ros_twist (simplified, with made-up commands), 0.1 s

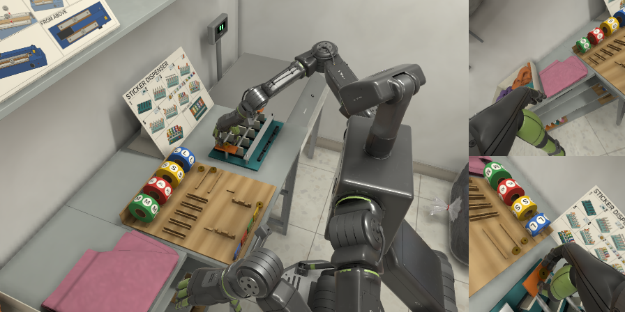R 504 -227 871, 0 -2 -100, 98 21 0, 29, tips 14 25 124, 24 69 125, 6 69 125, -10 41 63, -22 40 58. L 310 439 1019, -1 0 -100, -100 0 1, 96, tips 15 12 123, 21 -106 124, 4 -106 125, -13 -107 122, -28 -104 102. Base. Camera 147 783 1792, 23 -70 -68, -95 -31 0

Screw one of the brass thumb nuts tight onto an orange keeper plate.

right_twist: {linear: {x: 0.004, y: -0.002, z: -0.001}, angular: {x: -0.01, y: 0.01, z: 1.28}}
right_gripper: {position: 0.030}
right_thumb: {thumb_x: 0.000, thumb_y: 0.000, thumb_z: 0.000}
right_index: {index_x: 0.000, index_y: 0.000, index_z: 0.000}
right_middle: {middle_x: 0.000, middle_y: 0.000, middle_z: 0.000}
right_ring: {ring_x: 0.000, ring_y: 0.000, ring_z: 0.000}
right_little: {little_x: 0.000, little_y: 0.000, little_z: 0.000}
left_twist: {linear: {x: 0.000, y: 0.000, z: 0.000}, angular: {x: 0.00, y: 0.00, z: 0.00}}
left_gripper: {position: 0.096}
left_thumb: {thumb_x: 0.000, thumb_y: 0.000, thumb_z: 0.000}
left_index: {index_x: 0.000, index_y: 0.000, index_z: 0.000}
left_middle: {middle_x: 0.000, middle_y: 0.000, middle_z: 0.000}
left_ring: {ring_x: 0.000, ring_y: 0.000, ring_z: 0.000}
left_little: {little_x: 0.000, little_y: 0.000, little_z: 0.000}
cmd_vel: {linear: {x: 0.000, y: 0.000}, angular: {z: 0.00}}
